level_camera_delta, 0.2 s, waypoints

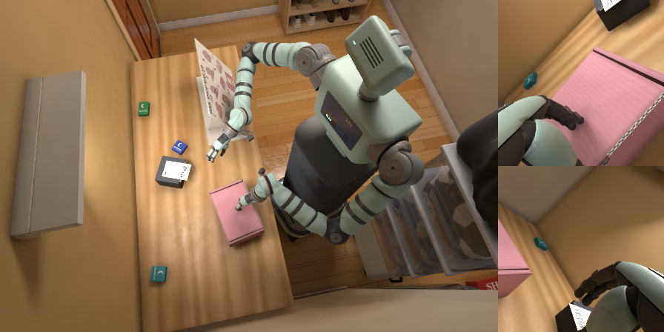R -161 1150 511, -30 90 -30, -65 -43 -63, 44, tips 13 11 104, 18 68 105, 3 67 105. L -25 1202 325, 13 99 4, 93 -14 35, 74, tips 13 3 105, 18 -82 106, 3 -85 105. Base. Camera 1300, -2 93 38, 100 2 0

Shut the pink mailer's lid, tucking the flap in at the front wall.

R500500500500500498501t500500500i500500500m500500500 L492481490499524498481t500489500i500507499m500512500 B500500500
